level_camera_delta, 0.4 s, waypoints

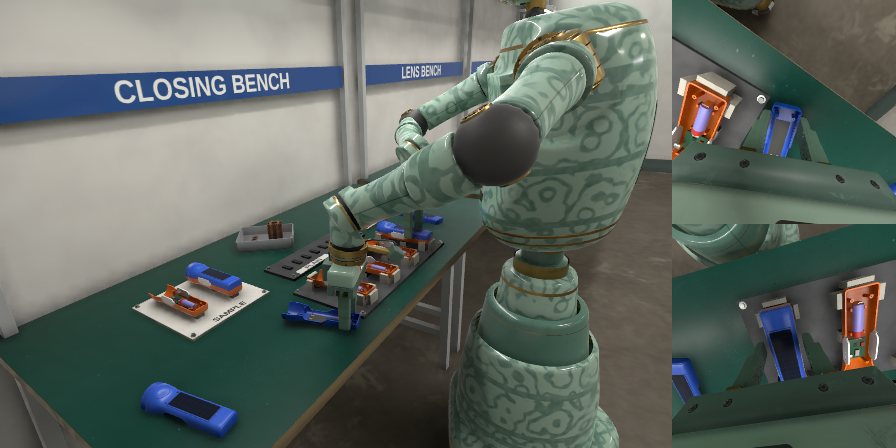R 185 403 1006, 0 100 -1, -58 -1 -81, 50. L -1 432 657, -5 100 2, -27 0 -96, 37. Base. Camera 452, -2 35 94, 100 5 0

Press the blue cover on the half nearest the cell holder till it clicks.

R500483500501500499465 L500500500500500500491 B500500500
